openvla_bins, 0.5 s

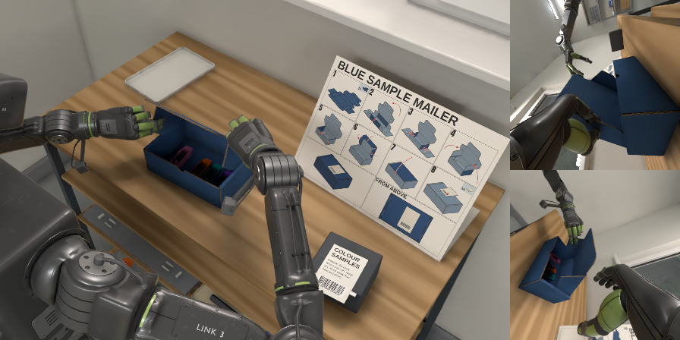R -6 -37 1111, 19 11 98, -64 -74 21, 81, tips 15 -1 124, 21 95 125, 4 95 125, -12 96 121, -27 92 108. L -235 -113 1296, 74 -25 62, -67 -20 72, 0, tips 13 -42 119, 24 -49 125, 7 -55 128, -10 -43 55, -22 -42 50. Base. Camera 999, 0 -68 -73

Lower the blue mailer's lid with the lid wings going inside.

123 70 121 98 147 188 212 128 127 128 128 129 128 128 128 128 128 128 128 128 128 128 128 128 128 128 128 128 0 129 128 128 128 128 128 128 128 128 128 128 128 128 128 128 128 128 128
